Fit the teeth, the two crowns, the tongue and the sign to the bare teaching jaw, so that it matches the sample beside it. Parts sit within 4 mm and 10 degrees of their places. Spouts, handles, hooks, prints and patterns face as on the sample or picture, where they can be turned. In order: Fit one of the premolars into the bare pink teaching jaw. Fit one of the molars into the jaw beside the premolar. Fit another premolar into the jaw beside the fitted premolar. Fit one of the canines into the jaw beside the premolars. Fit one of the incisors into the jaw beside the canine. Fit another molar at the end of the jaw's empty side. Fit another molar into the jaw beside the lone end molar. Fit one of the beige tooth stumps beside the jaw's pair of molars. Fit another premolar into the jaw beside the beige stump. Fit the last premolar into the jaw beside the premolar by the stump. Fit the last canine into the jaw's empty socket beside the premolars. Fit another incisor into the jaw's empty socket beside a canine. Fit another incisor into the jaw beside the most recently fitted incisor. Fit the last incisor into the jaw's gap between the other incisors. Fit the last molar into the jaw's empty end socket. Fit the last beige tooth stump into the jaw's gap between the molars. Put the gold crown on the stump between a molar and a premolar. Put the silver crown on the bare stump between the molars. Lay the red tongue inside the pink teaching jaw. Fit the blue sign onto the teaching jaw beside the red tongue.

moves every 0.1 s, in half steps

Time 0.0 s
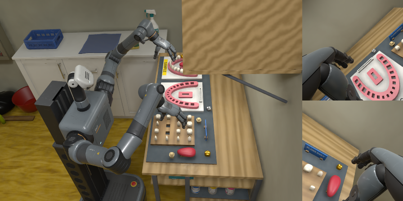C543 R499754479500600500597500475096t517487622i529606624m506607625r482607621e440726404 L495739593499600500403499525096t517513622i529394623m506393625r482393621e411753622

hold
B500500506
B500500520
L498500502 B500500539
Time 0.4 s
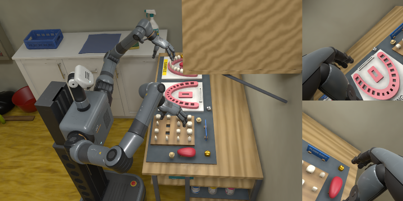C543 R500754483500600500598500479096t517487622i529606624m506607625r482607621e442726405 L492739597499600500402499521096t517513622i529394623m506393625r482393621e409753623

R499500504 B500500554
L497500507 B500500561
R499498504 B500500559
B500500550
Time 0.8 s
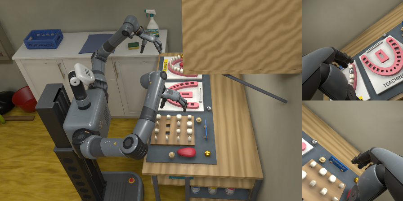C543 R501754504500600500600500495096t517487622i529606624m506607625r482607621e457726418 L475740615499600500400499506096t517513622i529394623m506393625r482393621e387753627

B500500534
B500500515
R501500494 L503500495
hold
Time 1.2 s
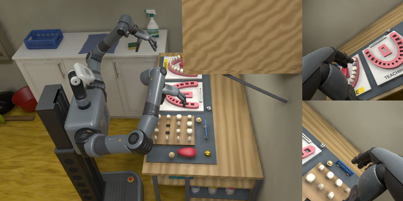C543 R500754511500600500600500501096t517487622i529606624m506607625r482607621e463726424 L467739621499600500400499499096t517513622i529394623m506393625r482393621e378753627

hold
hold
hold
L500500500
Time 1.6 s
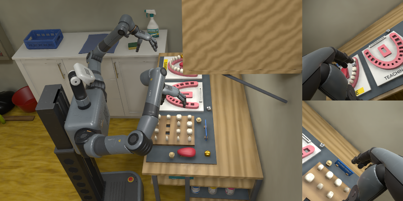C543 R500754511500600500600500501096t517487622i529606624m506607625r482607621e462726423 L467739620499600500400499499096t517513622i529394623m506393625r482393621e379753627

hold
hold
R500500500
hold
Rm500496500
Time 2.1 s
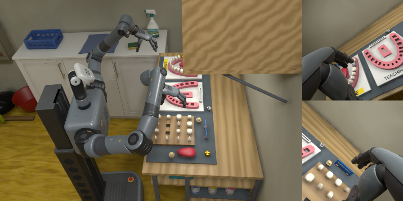C543 R501754511500600500600500501096t517487622i529606624m506607625r482607621e462726423 L468739620499600500400499499096t517513622i529394623m506393625r482393621e379753627

Rm500476498r501485501
Rm500450481r504457493
Ri500499500m500444457r505438466
Rm500464457r503450449
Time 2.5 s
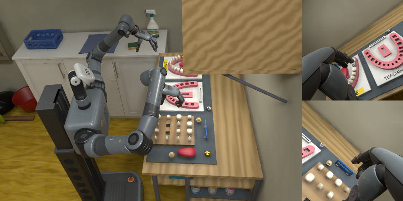C543 R501754511500600500600500501084t517487622i529606624m506569615r485577619e462726424 L467739620499600500400499499096t517513622i529394623m506393625r482393621e379753627

Rm500486472r501476457
Rm500497491
Rm500499495r500499493
Rt500501500i499496501r500501496 L500500500
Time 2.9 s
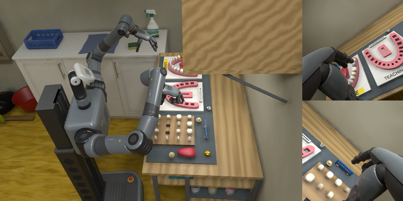C543 R501754511500600500600500501071t517487622i529605624m506544579r487539571e462726424 L467739620499600500400499499096t517513622i529394623m506393625r482393621e379753627

Rt500507502i499488502m500500497r500501497 L508504507500498500500
Rt500512502i498484501 L515508515500496500500
Rt500514501i499487500 L533516530500494500500
Ri499489500 L552526544500490500500
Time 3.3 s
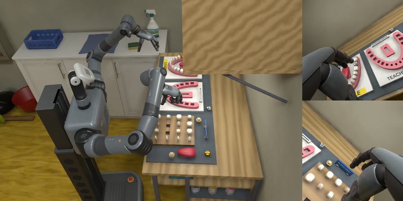C543 R500754511500600500600500501054t517496624i527589625m506544575r487540567e462726424 L471741624499600500400499497096t517513622i529394623m506393625r482393621e380751627

R500500498t500506500i499488500 L570534559500486500500
R500500500i499489500 L580538569502484498500
Rt500502498i500495500 L583540574502482498500
Rt500508499i500497500 L585542574502482498500
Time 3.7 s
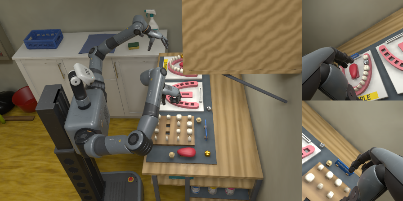C543 R500754511500600500600500501041t517503624i526577625m506544575r487540567e462726424 L488749638499600499401499485096t517513622i529394623m506393625r482393621e386744627

Rt500511500 L582542571502482498500
Rt500511500i500498500 L578538567502484498500
Rt500506500i499491499m500500499r500500499 L565532558502486498500
Rt500498500i500499500m500499500 L553524546502488498500
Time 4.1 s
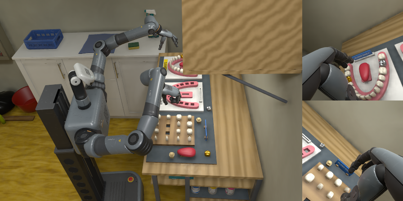C543 R501754511500600500600500501028t517515624i526574625m506544575r487540567e462726424 L504758653499600499404499474096t517513622i529394623m506393625r482393621e398732623

Rt500502500m500499500 L533518530502492498500
Rm500500501 L517514515
Ri500502500 L508510507
Rm500501500
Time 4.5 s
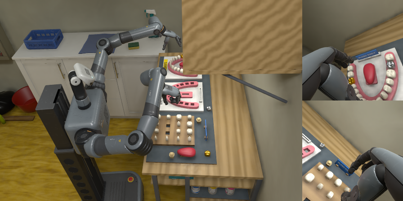C543 R500754511500600500600500501027t517516624i526575625m506544575r487540566e462726424 L509761657500600500405500470096t517513622i529394623m506393625r482393621e403728621

hold
hold
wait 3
L500498498
hold
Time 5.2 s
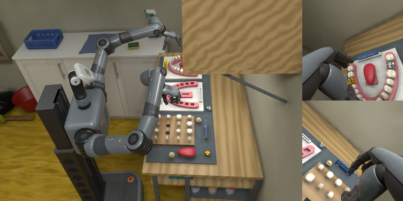C543 R500754511500600500600500501027t517517624i526575625m506544575r487540566e462726424 L509761657500600500405500470096t517513622i529394623m506393625r482393621e402728621

hold
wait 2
R498500500502500502500
R495502505507502503500
R492504510511506506500e498496498
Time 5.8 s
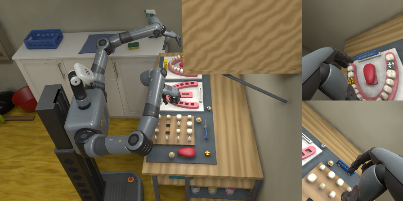C543 R500754512499600502600501500027t517517624i526575625m506544575r487540566e462726423 L509761657500600500405500470096t517513622i529394623m506393625r482393621e402728621

R488504513516508509500e497496496
R483504518521510512500e497498495
R478506523524512517500e499502494
R477504525529516522500e496498493
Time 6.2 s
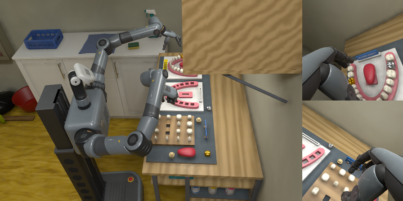C543 R495755517488597520599514492027t517517624i526575625m506544575r487540566e462726422 L509761657500600500405500470096t517513622i529394623m506393625r482393621e402728621

R473500528534520526500e496498489
R470496531539524529500e496500489
R468492533542530536500e495500487
R467486536544534542500e493498487
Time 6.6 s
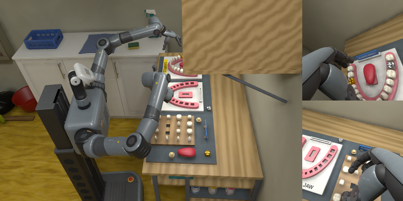C543 R488754525473581551589542481027t517517624i526575625m506544575r487540566e461725420 L509761657500600500405500470096t517513622i529394623m506393625r482393621e402728621

R469480535545540548500e493498487
R473472534546546556500e493500485
R478462533546550562500e492500483
R486454530545554568500e493500485
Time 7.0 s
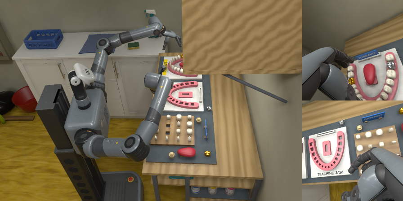C543 R482747533469550581559576475027t517517624i526575625m506544575r487540566e459725417 L509761657500600500405500470096t517513622i529394623m506393625r482393621e402728621

R495448526545558576500e490498482
R508444519544562585500e490500480
R519440514544566591500e490500480
R532440507541566598500e490500480
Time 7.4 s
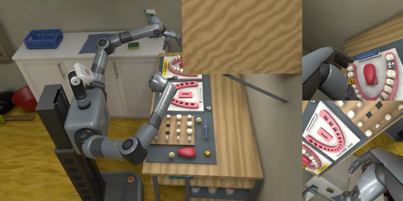C543 R485733539497507600491599492027t517517624i526575625m506544575r487540566e457724413 L509761657500600500405500470096t517513622i529394623m506393625r482393621e402728621

R543442499540566604500e490502482
R552442495542566610500e490502482
R560446493545566615500e490502484
R566452492548564619500e491500488
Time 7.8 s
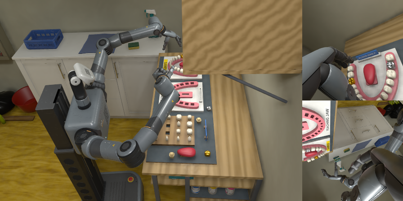C543 R500719538553499585425547547027t517517624i526575625m506544575r487540566e455724410 L509761657500600500405500470096t517513622i529394623m506393625r482393621e402728621

R566462492550562620500e494500493
R563474499550560618500e497498496
R554488505547556609500
R541502510543552597500
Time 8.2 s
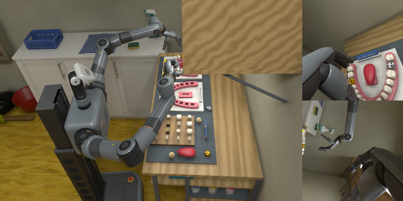C543 R514716537573532560452463579027t517517624i526575625m506544575r487540566e454723410 L509761657500600500405500470096t517513622i529394623m506393625r482393621e402728621

R531514510539550586500
R522528510533550579500
R515538505527550572500
R510550500524550566500
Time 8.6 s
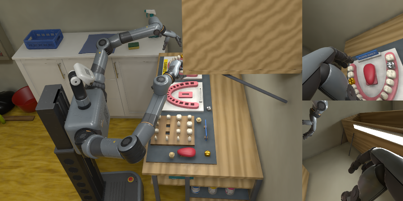C543 R519724538564563544515434573027t517517624i526575625m506544575r487540566e456722413 L509761657500600500405500470096t517513622i529394623m506393625r482393621e402728621

R505558493520550563500
R501566484514550558500
R499572476510552555500
R495576468507552552500
